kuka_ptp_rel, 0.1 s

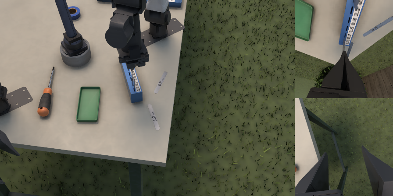R joints -34 -8 124 58 61 108, 346 -349 115, 36 35 -87, 65 -76 -4, 75. L joints 51 0 103 65 98 31, 241 75 125, 24 -8 -97, 33 94 0, 0. Camera 898 -306 970, -50 34 -80, 55 83 0

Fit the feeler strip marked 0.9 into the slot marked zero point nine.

L: PTP_REL {A1 0.18, A2 0.00, A3 -1.62, A4 1.69, A5 0.10, A6 0.23}
